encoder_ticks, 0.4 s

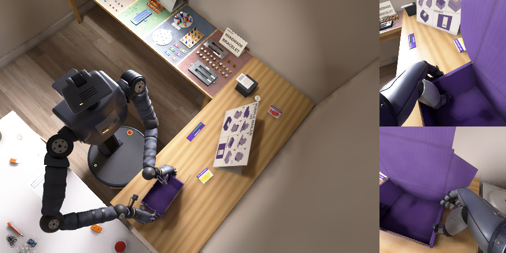R joints 66 52 -104 100 27 -22 94, 528 -153 90, -3 48 -88, 100 6 0, 52, tips 15 14 124, 21 80 126, 4 81 125, -13 81 121, -28 83 109. L joints 20 -1 -49 84 -25 -107 138, 494 65 43, 41 -7 -91, -2 -100 7, 32, tips 15 -24 124, 21 -70 125, 4 -72 125, -12 -69 122, -28 -72 109. Torso joints 763. Base. Camera 630 -170 1683, -16 33 -93, 75 65 10
2800,2645,860,3187,2359,1800,3117,52,15,14,124,21,80,126,4,81,125,-13,81,121,-28,83,109,2275,2040,1494,3007,1767,827,3620,32,15,-24,124,21,-70,125,4,-72,125,-12,-69,122,-28,-72,109,763,0,0,2048

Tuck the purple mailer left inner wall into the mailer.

2791,2634,855,3172,2359,1802,3117,52,13,15,124,21,79,125,3,83,127,-13,82,121,-28,84,109,2284,2030,1491,2985,1756,815,3623,13,16,-38,121,21,-63,124,4,-66,124,-12,-65,122,-27,-67,109,762,0,0,2048
